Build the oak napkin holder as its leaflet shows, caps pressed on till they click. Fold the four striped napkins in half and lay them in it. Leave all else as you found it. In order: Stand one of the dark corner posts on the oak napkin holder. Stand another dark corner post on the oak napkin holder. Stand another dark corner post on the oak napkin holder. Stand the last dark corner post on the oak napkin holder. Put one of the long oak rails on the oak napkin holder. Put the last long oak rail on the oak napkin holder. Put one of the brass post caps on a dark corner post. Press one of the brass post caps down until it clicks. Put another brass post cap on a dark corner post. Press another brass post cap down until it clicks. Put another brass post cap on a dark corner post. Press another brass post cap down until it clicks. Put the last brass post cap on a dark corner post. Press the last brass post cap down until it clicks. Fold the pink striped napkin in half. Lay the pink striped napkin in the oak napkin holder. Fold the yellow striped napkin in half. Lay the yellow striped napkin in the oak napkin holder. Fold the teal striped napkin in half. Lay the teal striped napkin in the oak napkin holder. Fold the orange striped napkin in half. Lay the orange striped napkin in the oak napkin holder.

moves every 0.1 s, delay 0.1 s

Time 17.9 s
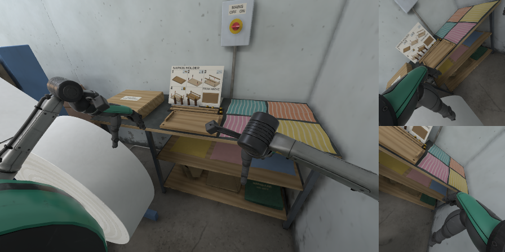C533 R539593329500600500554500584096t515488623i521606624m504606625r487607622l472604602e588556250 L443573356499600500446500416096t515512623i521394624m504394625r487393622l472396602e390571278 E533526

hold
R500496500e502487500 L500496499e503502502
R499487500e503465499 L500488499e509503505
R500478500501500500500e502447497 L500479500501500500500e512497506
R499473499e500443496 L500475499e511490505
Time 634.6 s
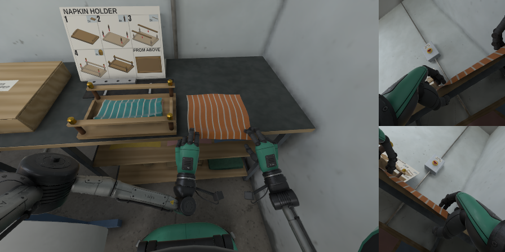C553 R557623328480543588491410542053t515512624i523579625m506580626r490540566l479539560e571596198 L505620326507542590497591458034t515476624i524432626m506422625r490460566l478460559e427580275 E496544

R499497501t500504500i500495500m500495500 L500497501t500496500i500505500
R499497502t500504500i500495500m500495500 L500497500t500496500i500505500
R499497502t500504500i500495500m500494500 L500497499t500496500i500506500
R500497501t500504500i500496500m501494500 L500496499t500496500i500506500
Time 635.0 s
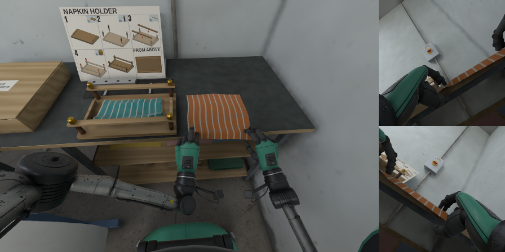C553 R557622329480543588491410542042t515517624i523574625m506574626r490540566l479539560e571596198 L505619327507542590497591458026t515471624i524437626m506422625r490460566l478460559e427580275 E496544

R500497501t500504500i500496500m501494500 L500496498i500506499
R500497502t500504500i500496500m500494499 L500497498t500497500i500507499
R499497502t500504500i500496500m500494499 L500497498t499496500i500506500
R499497501t500505500i500496500m500494499 L501495498
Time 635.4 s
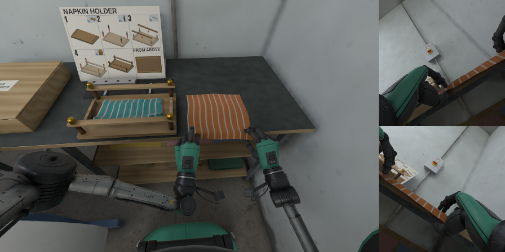C553 R557620329480543588491410542033t515521624i523569625m506569626r490540566l479539560e571596198 L505618326507542590497591458019t516467624i524444625m506422625r490460566l478460559e426580276 E496544

R500497501t500505500i500496500m500495500 L501495498t500496500i500505500
R500496501t500505500i500496500m500495500 L500497499t500496500i500506499
R500496501t500505500i500496500m500495500 Lt500496500i500506499
R499496500t500505500i500496500m500494500 Lt500496500
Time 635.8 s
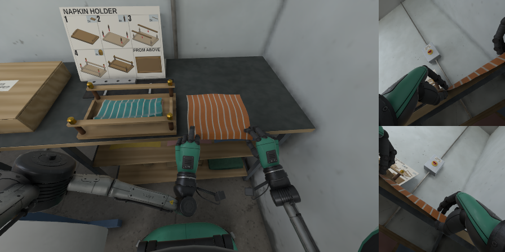C553 R557619330480543588491410542022t515527624i523564625m506563625r490540566l479539560e571596199 L505616325507542590497591458012t515463625i524450626m506422625r490460566l478460559e426579276 E496544

R500497499t500505500i500495500m500495500 Lt500495500i499503499
R500497498t500505500i500495500m500494500 Lt500495499
R500496497t500505500i500495500m500494500 Lt500493499
R500496497t500505500i500495500m500494500 Lt501493499
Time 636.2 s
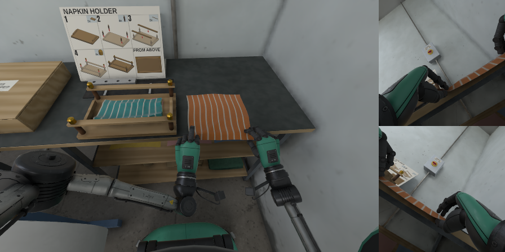C553 R557618329480543588491410542010t515532625i523559625m507557626r490540566l479539560e572596198 L505616325507542590497591458009t514460625i525450626m506422625r490460566l478460559e425579276 E496544

R500496498t500505500i500495500m500494499
R500496499t500505500i500495500m500494499
R500496499t500505500i500495500m500494500 Lt501495498m500501500
Rt500506500i500494500 Lt502488495i497507497m500506499r500500498l501500499
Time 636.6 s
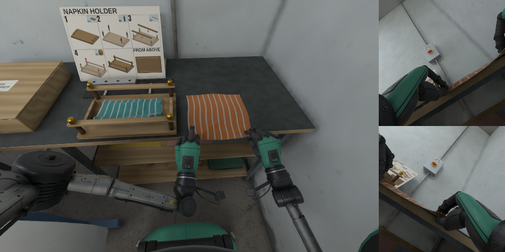C553 R556616329480543588491410542000t516537625i524553626m507551626r490540566l479539560e572595197 L505616325507542590497591458007t514458625i525449626m506422625r490460566l478460559e426579276 E496544

R500499500t499508500i500494499 Lt503480491i496511496m500509498r500500497l501500497
Rt500507499i499497499m499496498 Lt503478490i496512495m499509498
Rt500515495i498494498m498492495r500500499l500500499 Lr500500497
Rt502524491i496488495m498488493r500500497l501500497 Lt505486494i495512495m500503499r500500497l501500498
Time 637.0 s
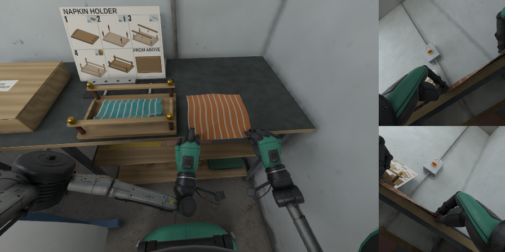C553 R556616328480543588491410542000t515537627i524551626m507551628r490540566l479539560e572595197 L505616325507542590497591458000t512447620i525452625m506431623r490460563l479460557e425579276 E496544

Rt502530489i496485494m498486492 Ll501499498
Rr500500497 Lr500500497l500500498
Rt502529489i494488495r500500497l501500497 Li497511495l500500498
Lr500499497l500500498
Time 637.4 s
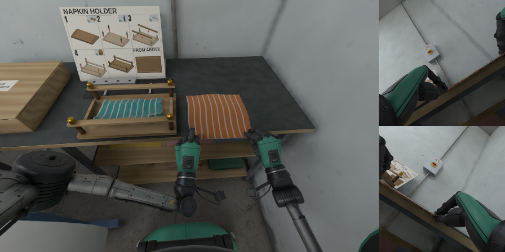C553 R556616328480543588491410542000t516538626i527547625m508551627r490540562l479539557e572595197 L505616325507542590497591458000t510444619i522452625m506432623r490460560l479460554e426579276 E496544

Rr500500497 Ll500499498
Rr500500497l500500498 Ll500499498
Ri497487494l500500498 Lr500499498
R501499500r500501498 L498499500l500499499
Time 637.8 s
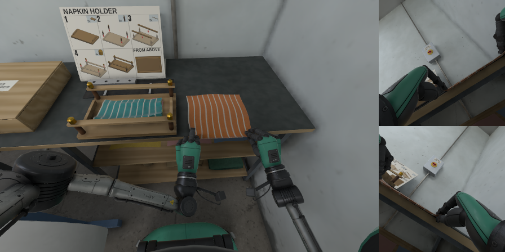C553 R556616328480543588491410542000t515538626i522549625m508550627r490540559l479539554e572595197 L505616325507542590497591458000t509445619i521453625m506432623r490459557l478459552e426579276 E496544

R501497500r500501498l500501498 L498498500r499499499
R501496500499500499500 L498496501499499500500r499498499
R502494500r499501499 L498494501
R501492500498500499500l500501499 L499492501498500501500
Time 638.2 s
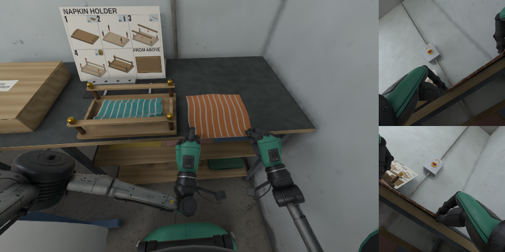C553 R556615328480543588491410542000t515539626i522550626m508550627r491541557l479540552e572595196 L505615325507543590497590457000t509445619i521453625m506432623r490458556l478458551e425579276 E496544

R501489501497500499500r499502499 L499490501497500501500
R501487503495500499500l500501500 L498487504496500500500
R501484506494501498500l500501500 L498484507494500500500
R500483508494501498500 L498483509493500501500
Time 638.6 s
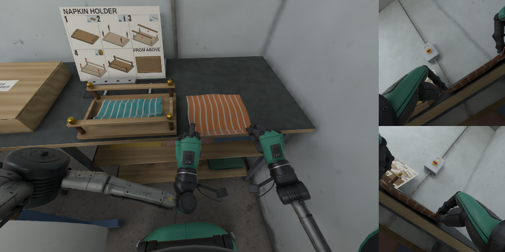C553 R556610329480548585490412547000t515539626i522550626m508550627r490543556l478541551e576594196 L505611326507547588497588453000t509445619i521453625m506432623r490457556l478458551e423577277 E496544

R500482509494501498500 L498482509493500501500
R500482509493501498500 L497482510493499501500
R500482510493501498500 L498483510493499501500e493487506
R500483510494501499500 L497483511494500501500
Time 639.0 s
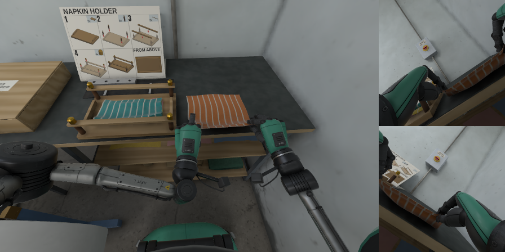C553 R556604333483556581488417555000t515539626i522550626m508550627r490543556l478542551e583592198 L505604330506556583496583444000t509445619i521453625m506432623r490457556l478458551e420573278 E496544

R500483511495501499500 L497483511496500501500
R500483512 L497483512497500500500
R500482512498501499500 L497482512497500500500
R500482512498501499500 L497482513
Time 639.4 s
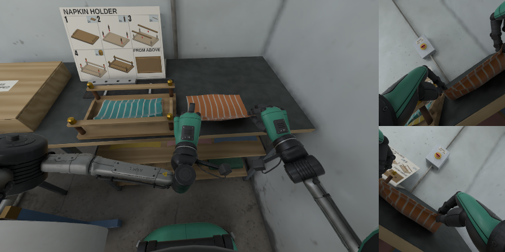C553 R555597337484561577488421560000t515539626i522550626m508550627r490543556l478542551e590591204 L505598334506561579496579439000t509445619i521453624m506432623r490457556l478458551e417569280 E496544

R500482513498501499500 L497482513498499501500
R500484512498501499500 L497484512e497489505
R500487510 L497486510499500501500e497489505
R500489507499500499500 L498489508499500500500
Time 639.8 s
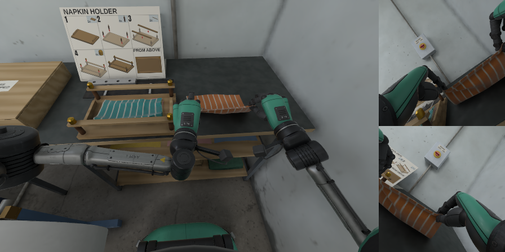C553 R555591342485564576488423563000t515539626i522550626m508550627r490543556l478542551e594591212 L504592339506563577496578437000t509445619i521453624m506432623r490457556l478458551e416565282 E496544

R501491506 L498492506
R501494504 L498495503
hold
L498499501
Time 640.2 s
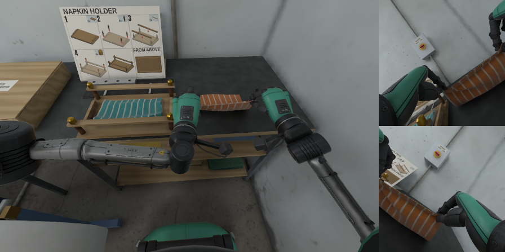C553 R554588344485564575488423563000t515539626i522550626m508550627r490543556l478542551e597591216 L504589341506564577496577436000t509445619i521453624m506432623r490457556l478458551e415563283 E496544

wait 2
R501498501499501500500 L498497501
R501495503 L498494503
R500491506 L497491506499500501500
R500487509 L496487509
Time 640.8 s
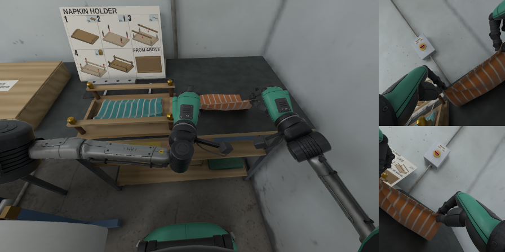C553 R554587344486565575489424564000t515539626i522550626m508550627r490543556l478542551e597591217 L504588341506564577496577436000t509445619i521453624m506432623r490457556l478458551e415562283 E496544

R499483511 L495483512
R498480513499501499500 L495479514499500500500e495486504
R498477515e512493528 L495477515e496485504
R498476516498501499500e512491529 L495476515499500500500e496485503
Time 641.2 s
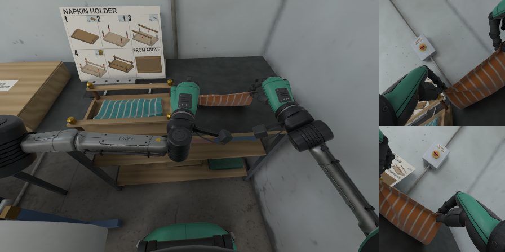C553 R553581349486565574489424564000t515539626i522550626m508550627r490543556l478542551e599590224 L503582346506565576495576435000t509445619i521453624m506432623r490457556l478458551e414559284 E496544

R498476515e509491529 L494476515
R498476514499501500500 L494476514499499501500
R498476514499501500500 L494476514498499501500
R498475513498500499500 L494475513498500500500
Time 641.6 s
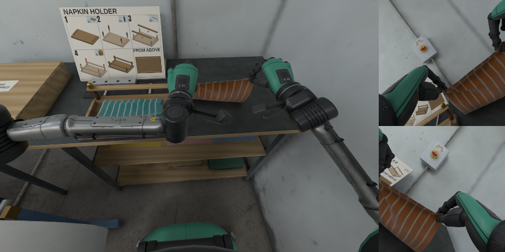C553 R552572355487567573489426566000t515539626i522551626m508550627r490543556l478542551e603587236 L501572352506566575495575434000t509445619i521453624m506432623r490457556l478458551e412553285 E496544

R497474512498500499500 L493474513498500500500
R497474511498500499500 L492474511498500500500e495483502
R496474511498500499500 L492473511498500501500
R496474511497500499500 L492474511498500501500
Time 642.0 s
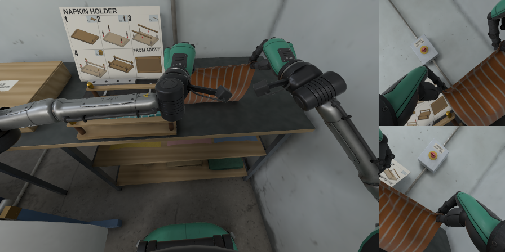C553 R550562360487569571489428568000t516539626i522551626m508550627r490543556l478542551e604583247 L499563356506569573495573432000t509445619i521453624m506432623r490457556l478458551e411548286 E496544

R497473512 L492474512497499501500
R497474511498501500500 L492474511
R497476510498501500500 L493476510498500500500
R498479509498500499500 L493479509498500500500e497487500
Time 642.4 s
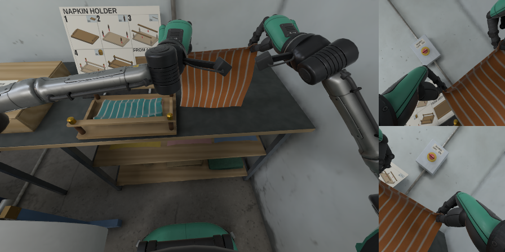C553 R548552364488572569488430571000t516539626i522551626m508550627r490543556l478542551e604579258 L497552361505571570495570429000t509445619i521453624m506432623r490457556l478458551e410543287 E496544

R499484507 L494483507e498488500
R500487505499500500500 L496487505
R501492503 L496492503
hold
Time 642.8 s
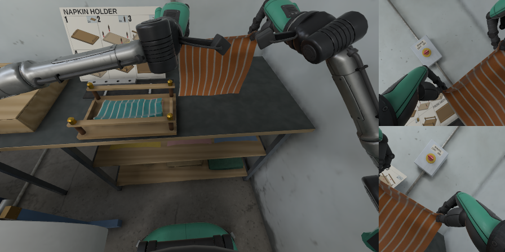C553 R546545367488573567488432572000t516539626i522551626m508550627r490543556l478542551e602576265 L495546364506573569495569428000t509445619i521453624m506432623r490457556l478458551e410539287 E496544

hold
hold
hold
hold
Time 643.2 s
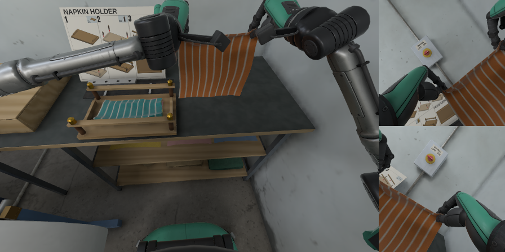C553 R546544367488573567488432572000t516539626i522551626m508550627r490543556l478542551e602575266 L495545364506573569495569428000t509445619i521453624m506432623r490457556l478458551e410538287 E496544

hold
hold
hold
hold
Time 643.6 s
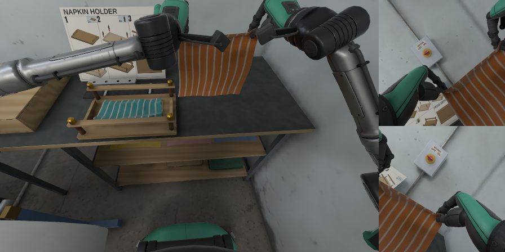C553 R546544367488573567488432572000t516539626i522551626m508550627r490543556l478542551e602575266 L495545364506573569495569428000t509445619i521453624m506432623r490457556l478458551e410538287 E496544

hold
hold
hold
hold
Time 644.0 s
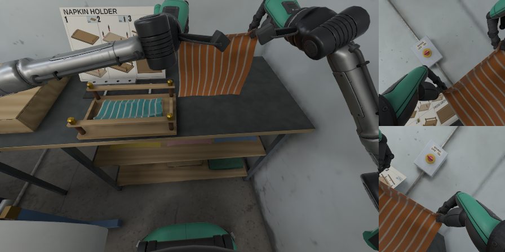C553 R546544367487573567488432572000t516539626i522551626m508550627r490543556l478542551e602575266 L495545364506573569495569428000t509445619i521453624m506432623r490457556l478458551e410538287 E496544

hold
hold
hold
hold
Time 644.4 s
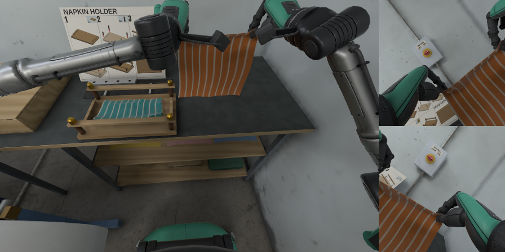C553 R546544367487573567488432572000t516539626i522551626m508550627r490543556l478542551e602575266 L495545364506573569495569428000t509445619i521453624m506432623r490457556l478458551e410538287 E496544

hold
hold
hold
hold
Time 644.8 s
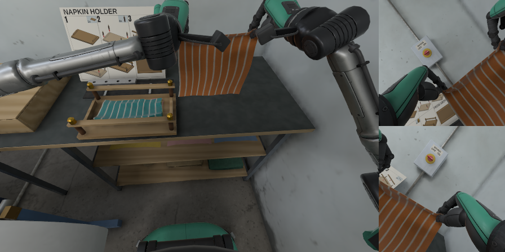C553 R546544367487573567488432572000t516539626i522551626m508550627r490543556l478542551e602575266 L495545364506573569495569428000t509445619i521453624m506432623r490457556l478458551e410538287 E496544

hold
hold
hold
hold
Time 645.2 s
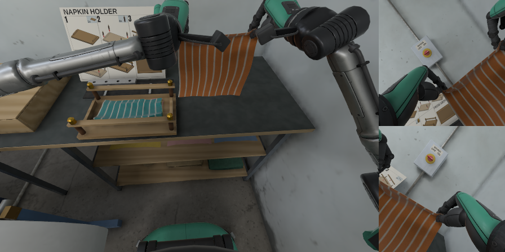C553 R546544367487573567488432572000t516539626i522551626m508550627r490543556l478542551e602575266 L495545364506573569495569428000t509445619i521453624m506432623r490457556l478458551e410538287 E496544

hold
hold
hold
hold
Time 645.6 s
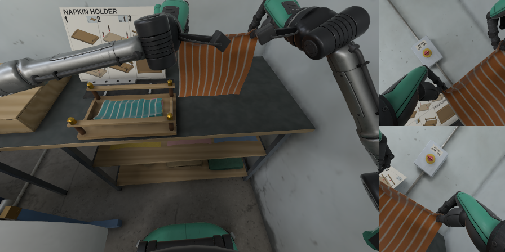C553 R546544367487573567488432572000t516539626i522551626m508550627r490543556l478542551e602575266 L495545364506573569495569428000t509445619i521453624m506432623r490457556l478458551e410538287 E496544

hold
R499499499 L495499500499499501500
R496499498 L492499499
R492499497499500499500 L487498497499499500500
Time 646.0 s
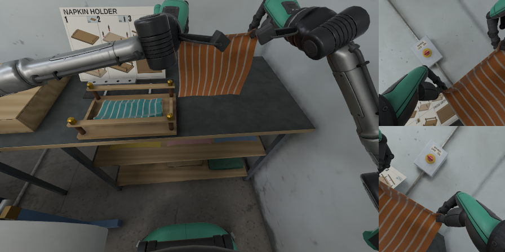C553 R546544367488573567488432572000t516539626i522551626m508550627r490543556l478542551e602575266 L495545364505573568495568427000t509445619i521453624m506432623r490457556l478458551e410538287 E496544

R488499496 L484498496
R484498495499500499500 L480498495499499500500
R481498494498500499500 L477498494498499501500
R477498493498500499500 L473498492498499501500
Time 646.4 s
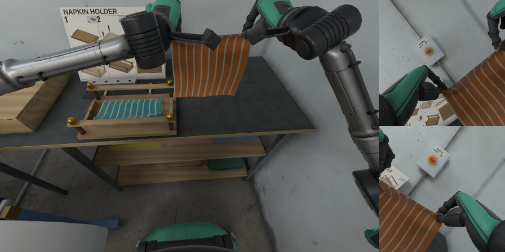C553 R540544366488574566487433573000t516539626i522551626m508550627r490543556l478542551e599576269 L490545362505574567495568426000t509445619i521453624m506432623r490457556l478458551e405538284 E496544

R474498492498500499500 L469497492498499500500e475494482
R472499492498500499500 L467497492498499500500
R470499493497500499500 L466497493497499501500
R468498495 L465498495
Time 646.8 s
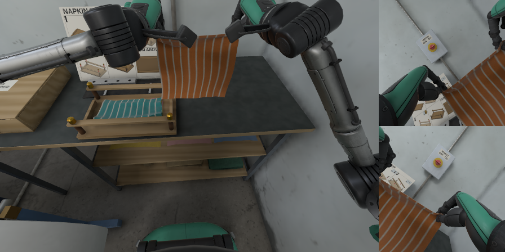C553 R530544362488576564486435575000t516539626i522551626m508550627r490543556l478542551e592577274 L479544359504576565496566425000t509445619i521453624m506432623r490457556l478458551e396537278 E496544

R467498496498500500500e478497516 L463499496498500500500
R466499497498500500500 L462499496498500500500
R466499497498500499500 L462498496497500500500
R466500497498500499500 L462500497
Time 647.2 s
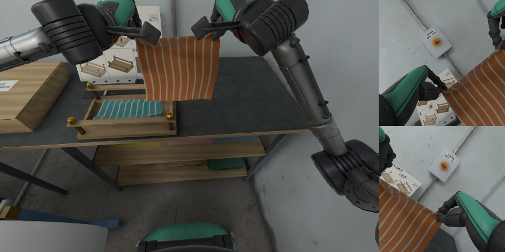C553 R516544360488578561486438577000t516539626i522551626m508550627r490543556l478542551e583576281 L465544357504578563496563423000t509444619i521453624m506432623r490457556l478458551e387536268 E496544

R466499497498500499500 L462499498498499501500
R466499498498500499500 L462499498498499501500
R466499498498500499500 L462499497498500500500
R466500498498500500500 L462499497498500500500
